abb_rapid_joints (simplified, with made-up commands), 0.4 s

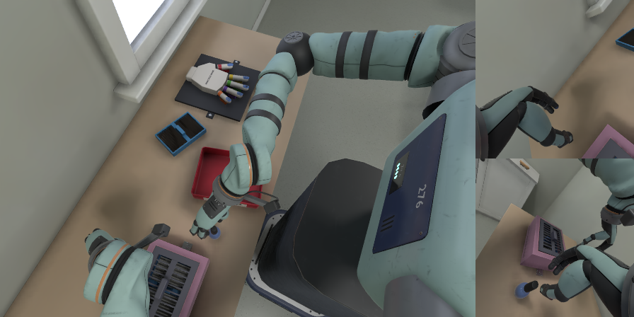R joints 71 19 -75 106 64 -73 62, 346 138 928, -1 1 -100, 45 89 1, 27, tips 13 20 104, 20 59 105, 6 59 105. L joints 42 67 -43 116 66 -82 80, 493 267 948, 0 0 -100, -100 1 0, 46, tips 13 -10 105, 17 -69 106, 3 -69 105. Torso joints 292. Base. Camera 268 227 1513, 15 -40 -90, -90 -44 5
T_ROB_R: MoveAbsJ [70.9,18.7,-75.4,106.5,64.4,-73.1,62.0], v10, fine, tool0;
T_ROB_R: g_MoveTo 27.1;
T_ROB_R: Set_thumb [12.7,19.6,104.2];
T_ROB_R: Set_index [20.5,59.4,104.9];
T_ROB_R: Set_middle [5.6,59.1,104.8];
T_ROB_L: MoveAbsJ [41.7,66.8,-43.3,116.0,66.4,-81.6,80.3], v10, fine, tool0;
T_ROB_L: g_MoveTo 46.3;
T_ROB_L: Set_thumb [12.6,-9.9,104.6];
T_ROB_L: Set_index [17.3,-68.8,105.8];
T_ROB_L: Set_middle [3.3,-68.8,105.4];
Set_torso [291.8];
Set_base [0.0,0.0,0.0];

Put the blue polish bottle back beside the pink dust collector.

Stop;
